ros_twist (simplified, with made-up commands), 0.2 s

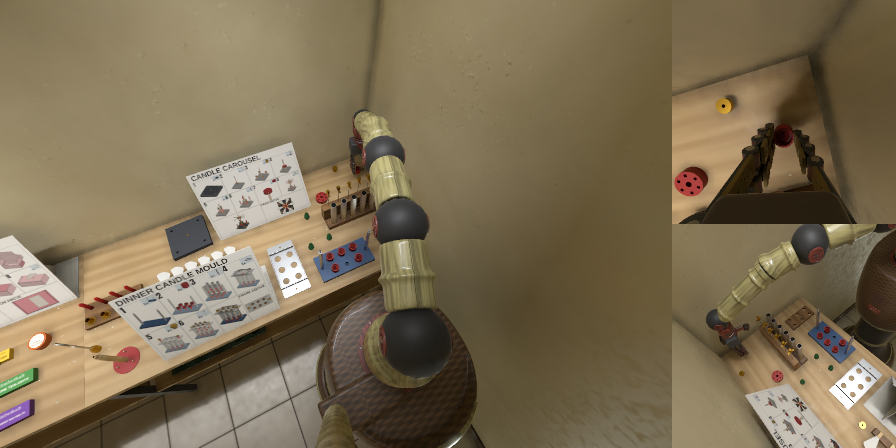R 796 -314 858, 1 0 -100, -24 -97 0, 30. Base. Camera 45 158 1853, 45 -21 -87, -43 -90 0

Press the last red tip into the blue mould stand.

twist: {linear: {x: -0.006, y: 0.001, z: 0.249}, angular: {x: 0.00, y: 0.00, z: 0.00}}
gripper: {position: 0.015}
cmd_vel: {linear: {x: 0.000, y: 0.000}, angular: {z: 0.00}}
